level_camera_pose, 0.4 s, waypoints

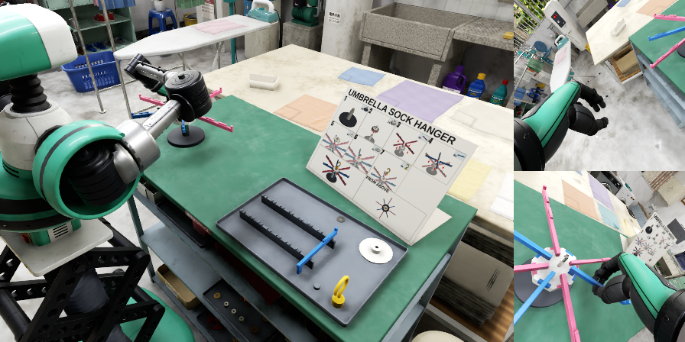R -257 591 1085, 6 100 -4, 98 -5 22, 3, tips 14 38 124, 23 56 125, 6 55 126, -10 43 56, -22 42 51. L -699 446 1312, 0 100 1, -63 1 -77, 18, tips 15 -30 125, 24 -63 125, 6 -63 125, -10 -40 66, -21 -39 60. Base. Camera 1578, 0 61 80, 100 0 0
R436648521506600496598495522003t500500500i500500500m500500500r500500500l500500500 L325612578500600501437501423018t500500500i500500500m500500500r500500500l500500500 B500500500

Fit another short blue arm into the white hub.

R436648521505600496598496521000t501515494i499493497m499492496
